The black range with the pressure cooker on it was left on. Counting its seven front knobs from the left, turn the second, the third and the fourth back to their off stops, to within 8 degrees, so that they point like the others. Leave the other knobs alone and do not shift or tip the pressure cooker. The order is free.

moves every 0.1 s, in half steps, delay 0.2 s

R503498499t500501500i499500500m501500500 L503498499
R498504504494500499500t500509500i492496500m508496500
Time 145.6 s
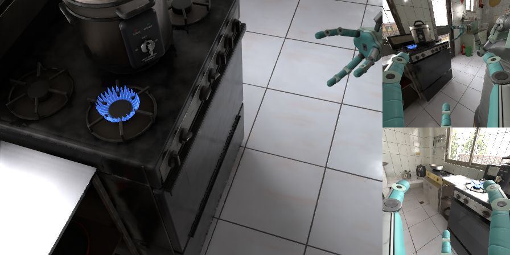C554 R568726454413507451457541581142t500418647i571541647m429541647e644786476 L603737296468507595587462532142t500582647i571459647m429459647e678774250

R490512511485502499500t500512500i490494500m510494500
R476526521470504498500t500511500i491494500m509494500
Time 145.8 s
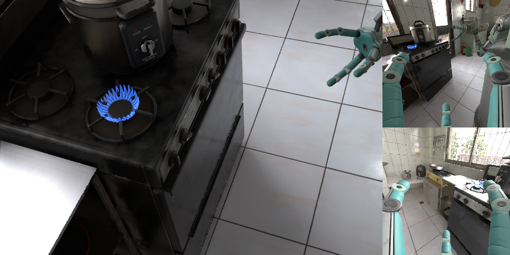C554 R568726454413507451458541581142t500419647i570541647m430541647e644786476 L603737296468507595587462532142t500582647i571459647m429459647e678774250

R464540531456506498500t500508499i491495499m509495499
R454552537445506497500t500506500i491495500m509495500
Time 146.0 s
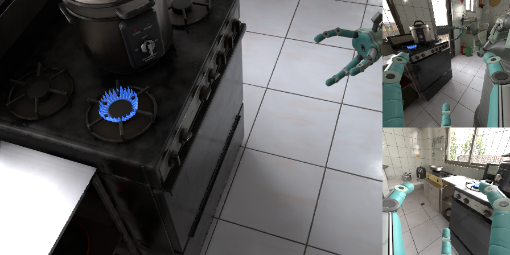C554 R567727455413505451458546578128t500428647i562536647m438536647e644788475 L603737296468507595587462532142t500582647i571459647m429459647e678773250

R451558540439506496500t500505500i491495500m509495500e475550407
R448558541437504495500t500506500i490494500m510494500e468540408
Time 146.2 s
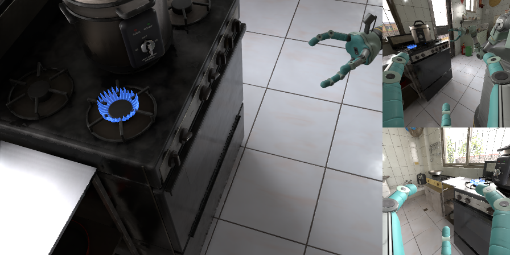C554 R563731458412498452460557571117t500433647i557533647m443533647e644792470 L603737296468507595587462532142t500582647i571459647m429459647e678773250

R446558540437504495500t500507500i490494500m510494500e463530414
R443558541437504495500t500508500i490494500m510494500e461520422
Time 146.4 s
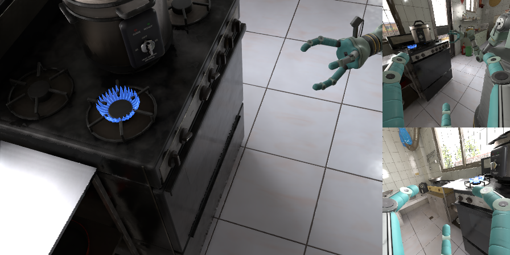C554 R558736462411490455462571559107t500436647i552530647m448530647e642797461 L603737296468507595587462532142t500582647i571459647m429459647e678773250

R443558543437504495500t500508500i491495500m509495500e457514426
R440558544437506495500t500508500i496498500m504498500e454506432
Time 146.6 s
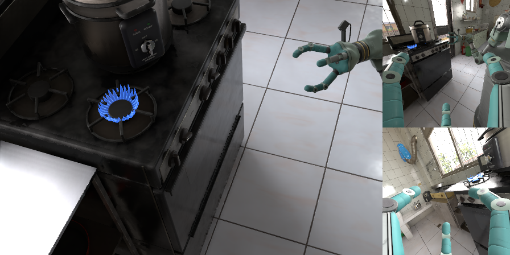C554 R553742466411483458463582544094t500440647i546527647m454527647e639800453 L603737296468507595587462532142t500582647i571459647m429459647e678773250

R438558543438506493500t500508500i496498500m504498500e449500436
R437558544438508493500t500508500
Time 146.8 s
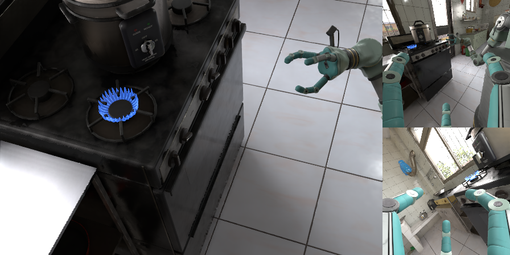C554 R548747470410476463465590527083t500445647i541524647m459524647e635801447 L603737296468507595587462532142t500582647i571459647m429459647e678773250

R438556543437510495500t500501500i494496499m506496499
R438556543437510495500t500512498i482489495m518489495
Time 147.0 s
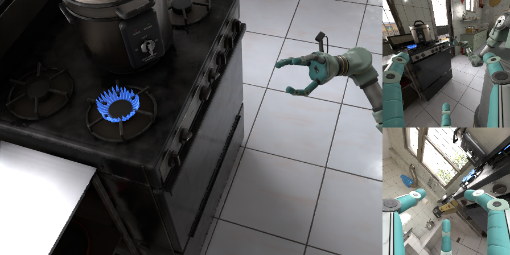C554 R542753474409471470467594510078t500450647i540523647m460523647e631801441 L603737296468507595587462532142t500582647i571459647m429459647e678774250

R441554542440510494500t500504499i496497499m504497499
R443552538440510494500t500503500i504503501m496503501e444474456
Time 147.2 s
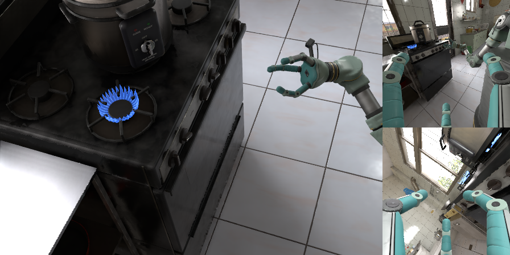C554 R536758478408467479468595492072t500452647i536521646m464521646e626801436 L603737296468507595587462532142t500582647i571459647m429459647e678774250

R448550536438510493500m490506502e444470456
R450546533438510493500e444468460
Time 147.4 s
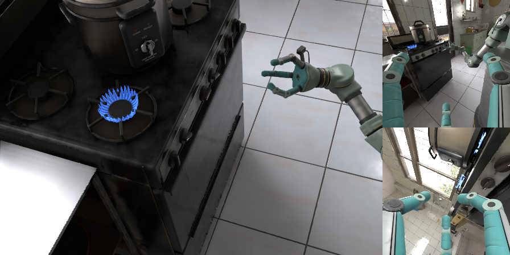C554 R530763482407466488470592475057t500458646i529517645m471517645e621799432 L603737296468507595587462532142t500582647i571459647m429459647e678774250

R452542532439508492500e450468470
R455538531439508492500e453468474
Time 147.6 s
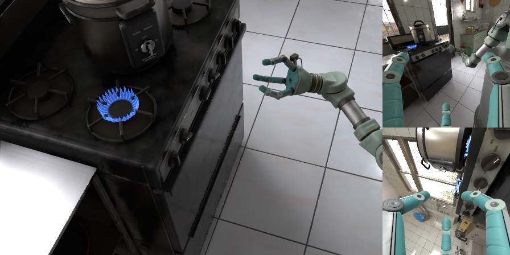C554 R525768486406466497470586458069t500457646i536521647m464521646e616796428 L603737296468507595587462532142t500582647i571459647m429459647e678773250

R458534530438508493500i501500500e454464477
R460532527438508493500e453462478
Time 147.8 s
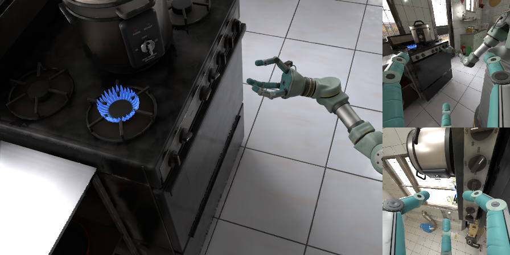C554 R520772489405468506471577443071t500456646i537522647m462522646e612794425 L603737296468507595587462532142t500582647i571459647m429459647e678774250

R461530525438506493500e453458483
R462526526438506493500e452456485
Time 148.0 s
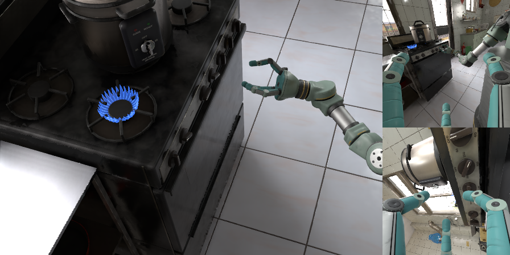C554 R516776492405472514471565430071t500456646i537522647m462522646e607791423 L603737296468507595587462532142t500582647i571459647m429459647e678774250

R461522528438508493500e452450489
R459520524439510492500e449446490
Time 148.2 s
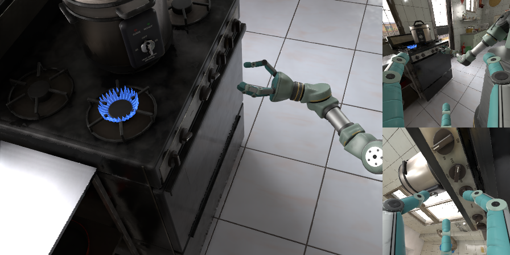C554 R512779494405477520471550419071t500456646i538522647m462522646e603787422 L603737296468507595587462532142t500582647i571459647m429459647e678773250

R457516523439510492500e449438494
R461510520443510493500e452438498
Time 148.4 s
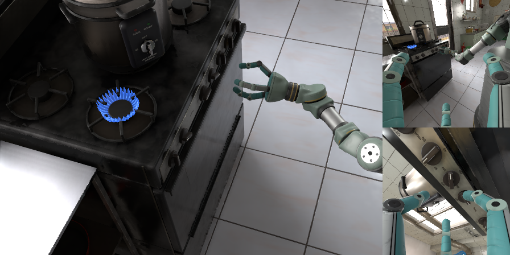C554 R508781497405484526469534411071t500456646i538522647m462522646e599783421 L603737296468507595587462532142t500582647i571459647m429459647e678774250

R467502517451510495500e460446500
R477500511466506496500e475464501
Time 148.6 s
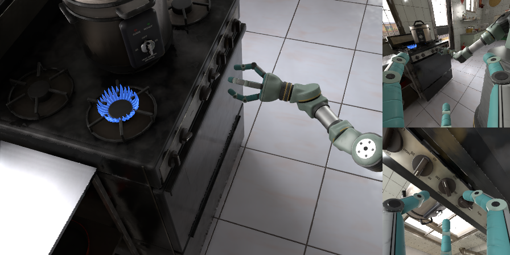C554 R504783499406492532467517407071t500456646i538522647m462522646e594778420 L603737296468507595587462532142t500582647i571459647m429459647e678774250

hold
hold
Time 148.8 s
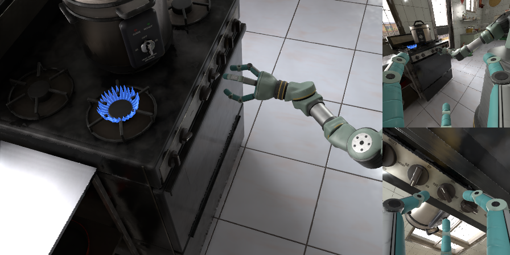C554 R501784501407498535465504407071t500456646i538522647m462522646e591772420 L603737296468507595587462532142t500582647i571459647m429459647e678773250

hold
hold
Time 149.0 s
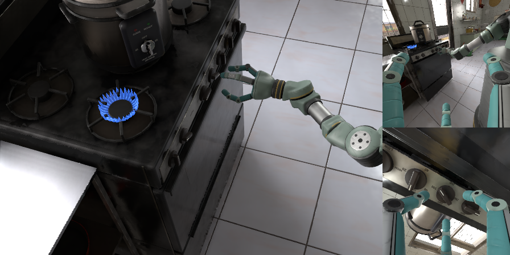C554 R500784501407500536464500407071t500456646i538522647m462522646e589770420 L603737296468507595587462532142t500582647i571459647m429459647e678774250

hold
R501496498
R497496501t500505500i496497500m504498500
R486494506500502500500
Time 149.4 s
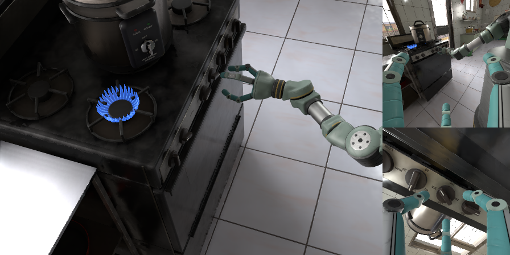C554 R500784501407500536464500407071t500456646i538522647m462522646e589770420 L603737296468507595587462532142t500582647i571459647m429459647e678774250

R470494514t500505500i496498500m504498500
R458494517t500501500i499500500m501500500
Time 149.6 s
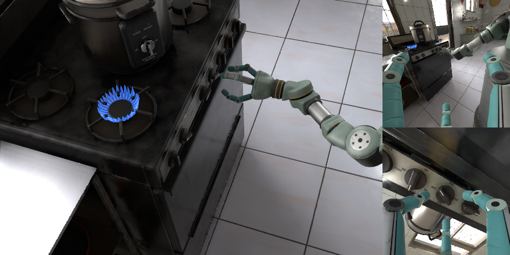C554 R500784501407500536464500407068t500459647i537521647m463521646e589770420 L603737296468507595587462532142t500582647i571459647m429459647e678774250

R454496519t500509498i488494497m511493498
R461496516t500502500i498499500m502498500
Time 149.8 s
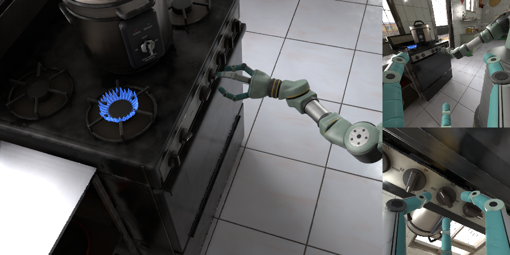C554 R496784503407500537463500407063t500461647i534520647m466520646e588769423 L603737296468507595587462532142t500582647i571459647m429459647e678774250

R473496513t500509498i488493497m511493497
R487496504t500497501i504502501m497502501
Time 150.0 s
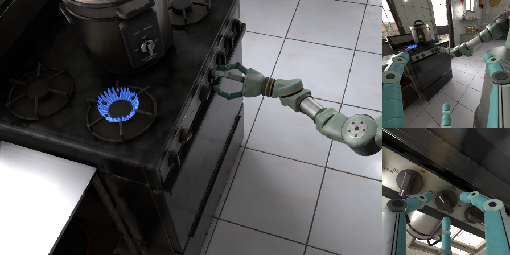C554 R492784505407500537463500407054t500465646i530517646m470518646e587767427 L603737296468507595587462532142t500582647i571459647m429459647e678774250

hold
Rm495503502
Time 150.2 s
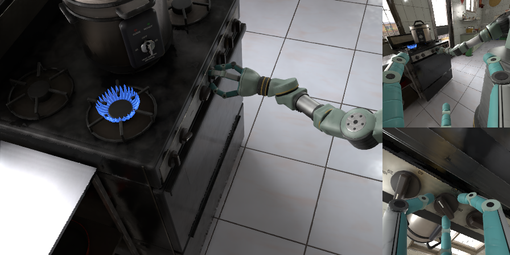C554 R489784506407500537463500407047t500468645i527516645m473516645e587765431 L603737296468507595587462532142t500582647i571459647m429459647e678774250

hold
hold
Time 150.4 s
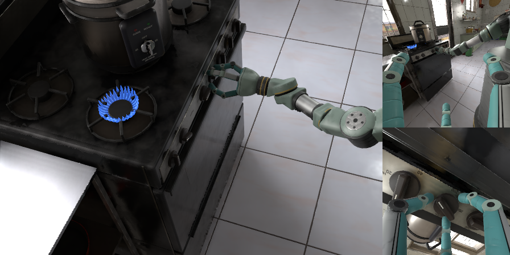C554 R489784506407500537463500407055t500464646i531518646m469518646e587765432 L603737296468507595587462532142t500582647i571459647m429459647e678774250

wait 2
R504492500
hold
R504492500
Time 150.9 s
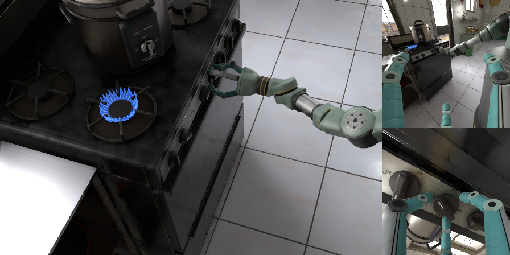C554 R489784506407500537463500407058t500463647i532519646m468518647e587765432 L603737296468507595587462532142t500582647i571459647m429459647e678774250

R504494497
hold
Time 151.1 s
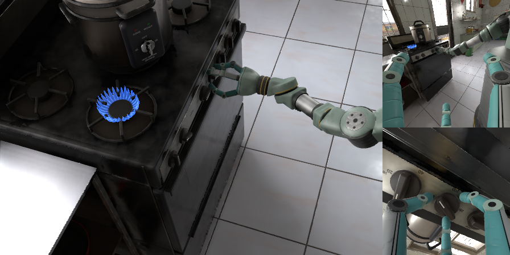C554 R489784506407500537463500407058t500463647i532519646m468518647e587765432 L603737296468507595587462532142t500582647i571459647m429459647e678774250

hold
hold
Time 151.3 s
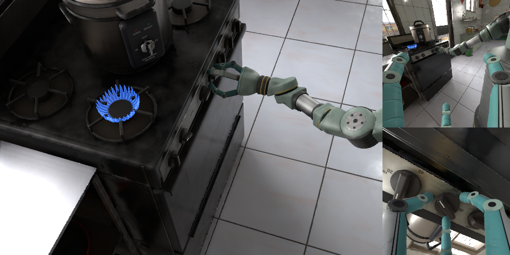C554 R489784506407500537463500407058t500463647i532519646m468518647e587765432 L603737296468507595587462532142t500582647i571459647m429459647e678774250

Rt500505500i496498500m505497500
hold
Rt500505500i496498500m505497500
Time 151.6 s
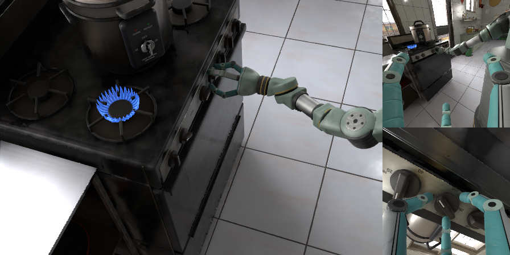C554 R489784506407500537463500407058t500463647i532518646m468518647e587765432 L603737296468507595587462532142t500582647i571459647m429459647e678774250

Rt500505500i496498500m504498500
Rt500503499i496497499m505497498
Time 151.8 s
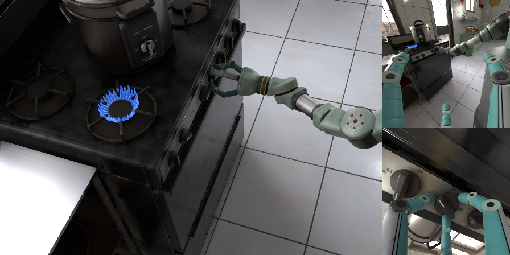C554 R489784506407500537463500407050t500467647i529517646m472516647e587765432 L603737296468507595587462532142t500582647i571459647m429459647e678774250

Rt500515495i482489493m518489492
Rt500525489i469482483m530483483
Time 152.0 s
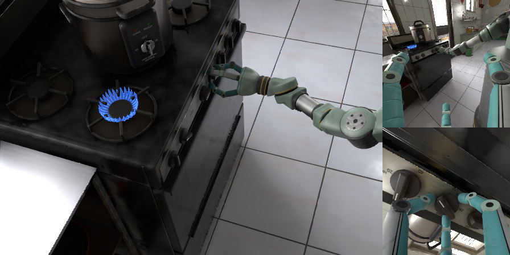C554 R489784506407500537463500407047t500468647i529517647m474515647e587765432 L603737296468507595587462532142t500582647i571459647m429459647e678774250

Rt500528486i466480479m532482479
R504494500505500498500t500527487i468480481m531483481
R503494499519500494500t500526488i469481482m530483482
R504494497541500485500i469480481
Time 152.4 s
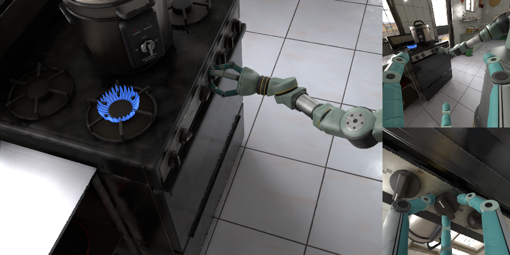C554 R489784506407500537463500407043t500470646i526516646m476514646e587765432 L603737296468507595587462532142t500582647i571459647m429459647e678774250

R504494497566500475500m530482481e512518504
R504494497586500467500
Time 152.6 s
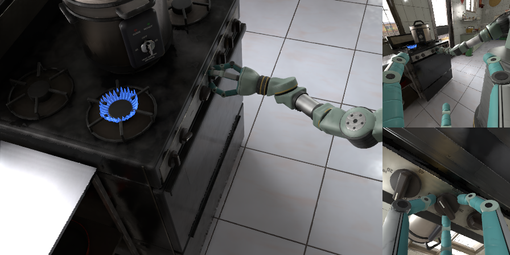C554 R489784506407500537463504407043t500471646i526517646m476514645e587765432 L603737296468507595587462532142t500582647i571459647m429459647e678774250

R504494497595500463500
R504496497598500462500t500526488i469478481m531484482
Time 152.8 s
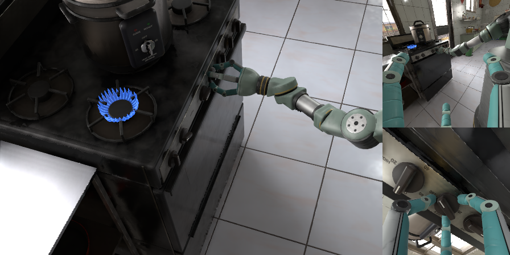C554 R489784506407500537464523410043t500470646i526517646m476513645e588767432 L603737296468507595587462532142t500582647i571459647m429459647e678774250

R504496497598500462500
R504496497598500462500i471476481e521524515
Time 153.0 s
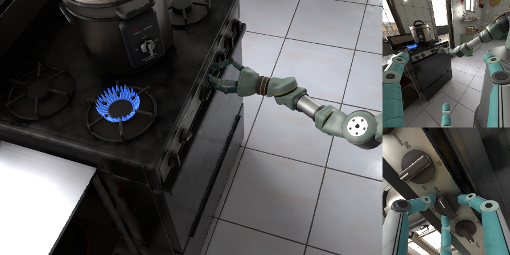C554 R489784506407500537469553421043t500470646i526517646m476513645e590770433 L603737296468507595587462532142t500582647i571459647m429459647e678774250

R504496497595500463500
R504496497595500463500
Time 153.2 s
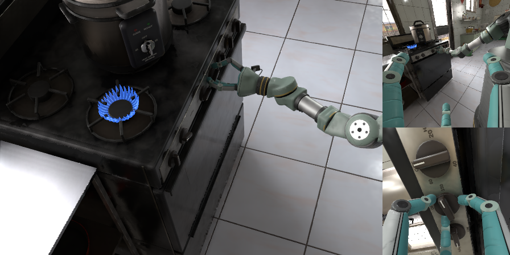C554 R489784506407500537477577441043t500471646i525518646m476513645e593773434 L603737296468507595587462532142t500582647i571459647m429459647e678774250

R504496497598500462500
R504496497594500465500
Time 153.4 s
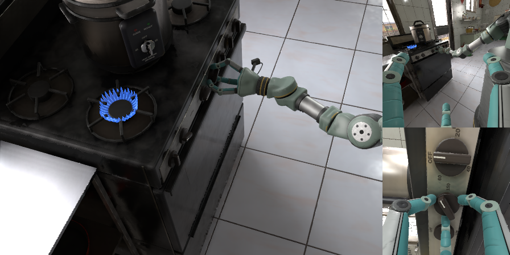C554 R489784505407500537487593467043t500471646i526518646m476513645e594775436 L603737296468507595587462532142t500582647i571459647m429459647e678774250

R504496497581500469500i471476481m531486482e518512522
R504496497565500474500
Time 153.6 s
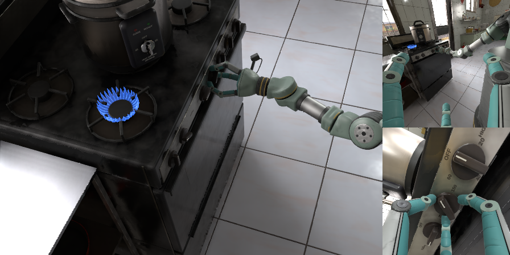C554 R489784505407500537499600496043t500471646i526517646m476513645e597777438 L603737296468507595587462532142t500582647i571459647m429459647e678774250

R504494497550500481500 L503498499
R504494497537500485500
